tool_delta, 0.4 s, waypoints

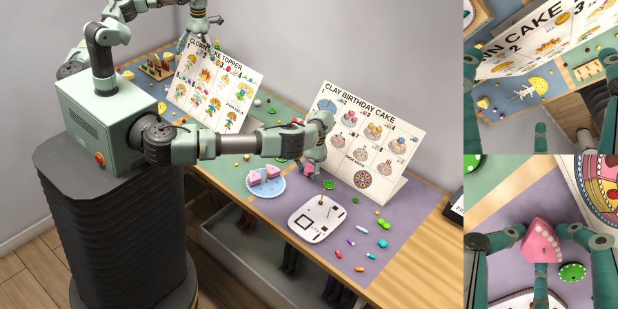R 349 1217 1223, 0 100 0, 95 0 -30, 42, tips 0 -29 147, 25 14 147, -26 15 146. L -93 956 1629, 0 100 0, 72 0 -69, 142, tips 0 82 147, 71 -41 147, -71 -41 147. Base. Camera 2018, 3 68 73, 100 -4 0

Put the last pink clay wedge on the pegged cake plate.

R500500500500500500482t500506498i493495498m506496498 L500500500 B500500500
